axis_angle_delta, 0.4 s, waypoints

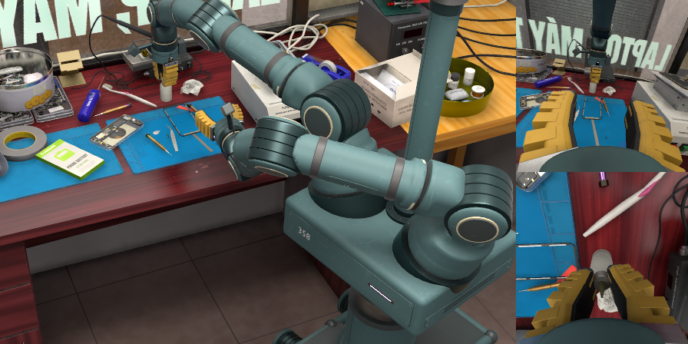R 10 -848 820, 0 0 -100, -14 -99 0, 13. L 99 -514 920, -31 -95 0, -95 31 0, 54. Camera 1129 789 2053, -53 -59 -62, -76 65 3

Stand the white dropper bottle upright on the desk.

right position: 0.0 -0.1 -0.2; rotation: -0.89 0.07 -0.45 0.1; gripper: 0.6
left position: 0.0 0.0 0.0; rotation: -0.58 0.32 0.75 0.1; gripper: 5.3
